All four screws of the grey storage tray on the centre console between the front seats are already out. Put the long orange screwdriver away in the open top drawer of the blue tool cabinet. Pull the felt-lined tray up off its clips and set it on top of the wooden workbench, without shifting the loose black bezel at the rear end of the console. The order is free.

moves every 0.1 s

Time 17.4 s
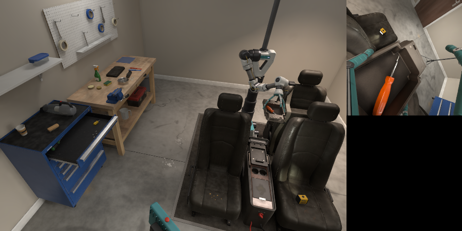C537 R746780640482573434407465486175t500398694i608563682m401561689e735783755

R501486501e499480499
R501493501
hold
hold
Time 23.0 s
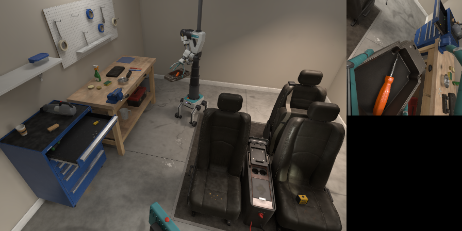C537 R500777837448573456416465541175t500398694i608563682m401561689e559777934

B486428457
B487430459
B487432459
B487434459
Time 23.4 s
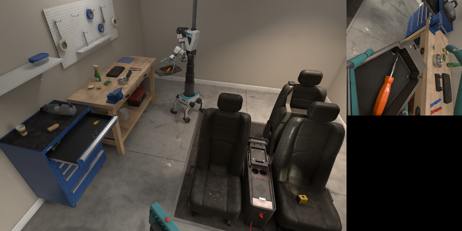C537 R470777873443573462421465551175t500398694i608563682m401561689e539778964

B487437459
B488439463
B489441466
R503497501501500500500 B490445467
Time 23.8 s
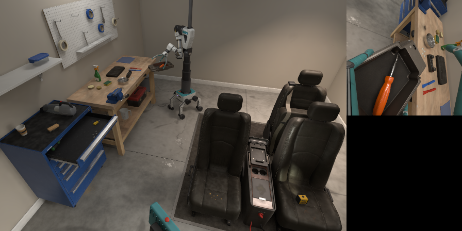C537 R443777908440573469428466560175t500398694i608563682m402561689e523778991

B491449469
B491453472
B492456474
B493460476
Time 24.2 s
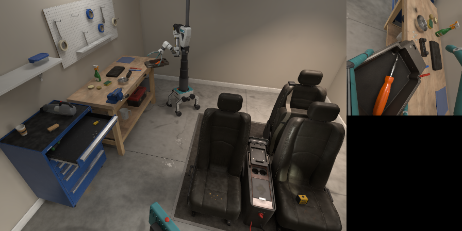C537 R428777936437573474433465565175t500398694i608563682m401561689e513778999

B494465479
B494470482
B495474484
B497478487
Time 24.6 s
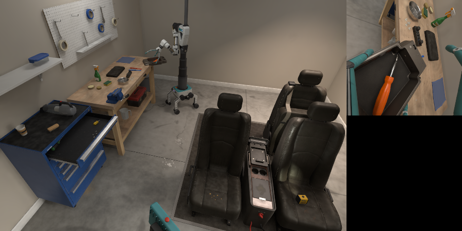C537 R419777954436573478436465569175t500398694i608563682m401561689e508778999

B498483490
B498489493
B499494496
hold
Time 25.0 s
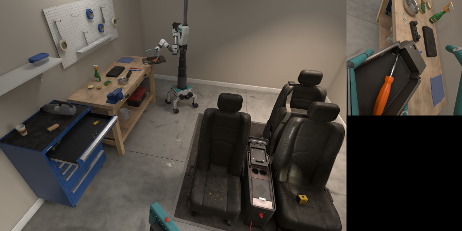C537 R416777961435573479438465570175t500398694i608563682m401561689e506778999

hold
hold
hold
hold
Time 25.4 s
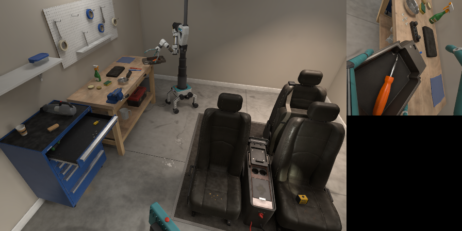C537 R416777960435573479438465570175t500398694i608563682m402561689e506778999

hold
hold
hold
R494499511500495500500e483508517
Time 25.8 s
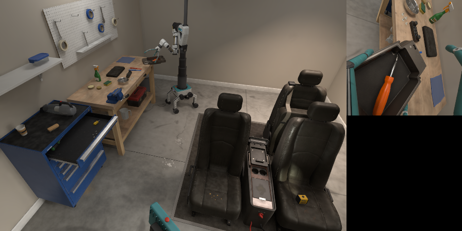C537 R416777960435573479438465570175t500398694i608563682m401561689e506778999

R484500523500490500500e464516536
R473502537500484500500e453520553
R467503545499481499500e458518557
R464502550499478499500
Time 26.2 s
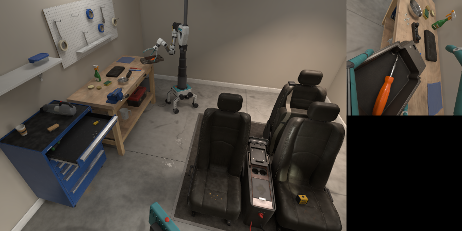C537 R407779972440573466426466557175t500398694i608563682m401561689e493784999

R464501551499477500500
R463502550499477501500
R463503549500477501500e468502558
R462503549500478500500e465497558
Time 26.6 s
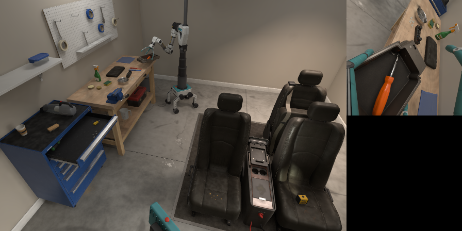C537 R394781989452572450413465534175t500398694i608563682m401561689e483787999

R462502549500477500500e464493557
R462501549499477500500e465488554
R463501548499477500500e465484552
R463502548499477500500e465480548
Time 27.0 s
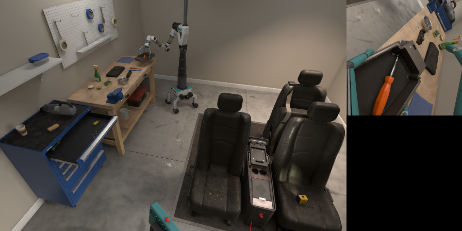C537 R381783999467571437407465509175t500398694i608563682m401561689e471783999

R464506547500478501500
R469519540500481501500
R476533530500486501500
R488542517500491500500
